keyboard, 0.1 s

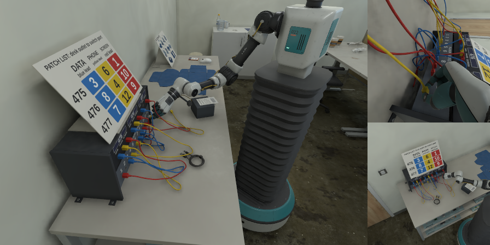R -162 600 899, -78 63 3, -8 -5 -100, 2, tips 14 35 124, 16 59 125, 7 45 63, -10 43 56, -22 42 51. Base. Camera 683, 0 58 81, 100 0 0

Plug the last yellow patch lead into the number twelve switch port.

> a2 s1 x2 thumb 1 2 -1 index 0 -2 0
